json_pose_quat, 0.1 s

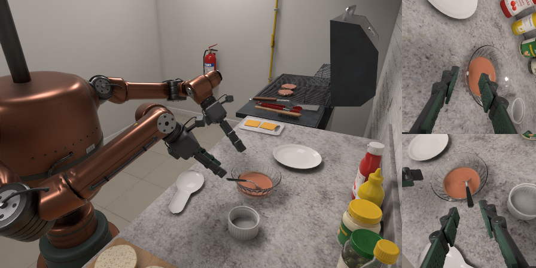R 657 180 1045, 45 50 -74, 74 -67 0, 40. L 649 369 1023, 68 -5 -73, 47 -73 49, 40. Camera 976 -408 1506, -48 75 -46, 85 52 -3
{"right": {"position": [0.657, 0.180, 1.045], "rotation": [0.147, -0.854, -0.377, -0.328], "gripper": 0.040}, "left": {"position": [0.649, 0.369, 1.023], "rotation": [0.153, 0.870, 0.331, 0.333], "gripper": 0.040}}

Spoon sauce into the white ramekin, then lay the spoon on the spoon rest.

{"right": {"position": [0.658, 0.180, 1.045], "gripper": 0.030}, "left": {"position": [0.650, 0.369, 1.022], "gripper": 0.026}}
